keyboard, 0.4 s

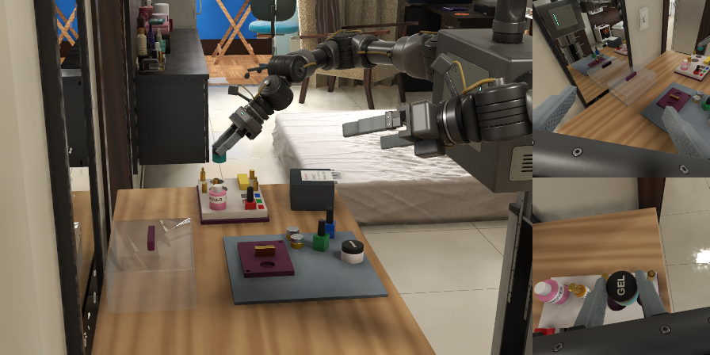R -117 602 1874, -71 67 -22, -29 0 96, 36. L 164 332 1102, -80 32 50, 59 38 71, 110. Base. Camera 1577, 0 34 94, 100 -1 0

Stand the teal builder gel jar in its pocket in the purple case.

R> a7 f49 w20 e1 x6
